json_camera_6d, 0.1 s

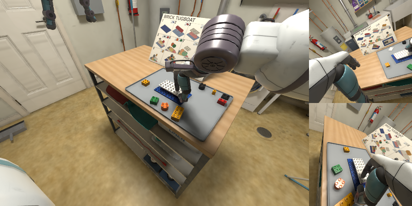R 102 -35 476, 1 72 70, -9 -69 72, 14, tips 24 34 133, 26 82 135, 9 54 93. L -267 -274 382, 0 73 69, -48 60 -64, 119, tips 21 14 152, 30 -130 154, 6 -130 154. Camera 362, 0 -73 -69
{"right": {"position": [0.102, -0.035, 0.476], "rotation": [-0.996, 0.073, -0.055, -0.090, -0.693, 0.716], "gripper": 0.014, "thumb": [0.024, 0.034, 0.133], "index": [0.026, 0.082, 0.135], "middle": [0.009, 0.054, 0.093]}, "left": {"position": [-0.267, -0.274, 0.382], "rotation": [0.879, 0.325, -0.348, -0.477, 0.604, -0.639], "gripper": 0.119, "thumb": [0.021, 0.014, 0.152], "index": [0.030, -0.130, 0.154], "middle": [0.006, -0.130, 0.154]}}

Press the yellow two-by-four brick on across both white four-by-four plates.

{"right": {"position": [0.099, -0.021, 0.461], "rotation": [-0.936, 0.246, -0.253, -0.353, -0.646, 0.676], "gripper": 0.014, "thumb": [0.024, 0.030, 0.133], "index": [0.026, 0.080, 0.134], "middle": [0.009, 0.055, 0.093]}, "left": {"position": [-0.267, -0.274, 0.382], "rotation": [0.879, 0.326, -0.347, -0.477, 0.603, -0.640], "gripper": 0.119, "thumb": [0.021, 0.014, 0.152], "index": [0.030, -0.130, 0.154], "middle": [0.006, -0.130, 0.154]}}
